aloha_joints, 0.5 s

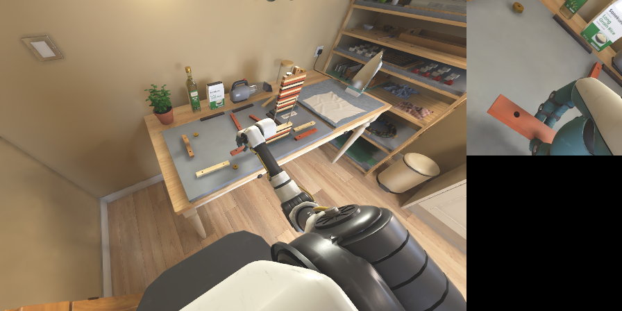R joints 17 24 99 26 -76 -1, 524 -351 71, 0 0 -100, 100 9 0, 17, tips 15 31 124, 23 63 126, 7 63 125, -10 41 57, -21 40 52. Torso joints 340. Base. Head -29 49. Camera 79 -42 666, 55 -31 -78, -48 -88 2
[0.294, 0.421, 1.728, 0.447, -1.320, -0.020, 0.17, 0.015, 0.031, 0.124, 0.023, 0.063, 0.126, 0.007, 0.063, 0.125, -0.010, 0.041, 0.057, -0.021, 0.040, 0.052, 0.340, 0.000, 0.000, 0.000, -0.498, 0.850]

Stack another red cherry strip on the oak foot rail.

[0.622, 0.562, 1.646, 0.684, -1.576, -0.135, 0.02, 0.016, 0.050, 0.118, 0.022, 0.052, 0.122, 0.006, 0.053, 0.121, -0.010, 0.042, 0.056, -0.022, 0.042, 0.050, 0.340, 0.000, 0.000, -0.001, -0.498, 0.849]
